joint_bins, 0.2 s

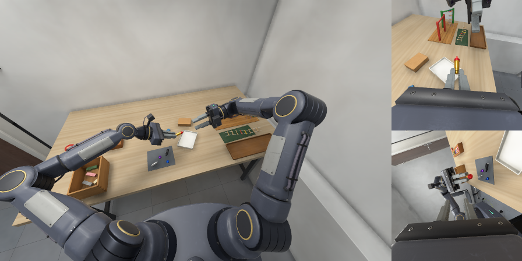R joints 10 41 3 84 50 87 160, 485 -74 214, -23 95 -21, -20 -26 -95, 32. L joints 51 64 78 107 -46 37 139, 492 46 141, 21 -82 -53, -97 -25 1, 9. Torso joints 424. Camera 50 -11 675, 65 -9 -76, -14 -99 0

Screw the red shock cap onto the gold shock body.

133 128 128 123 126 134 121 74 102 137 105 110 113 122 134 0 128
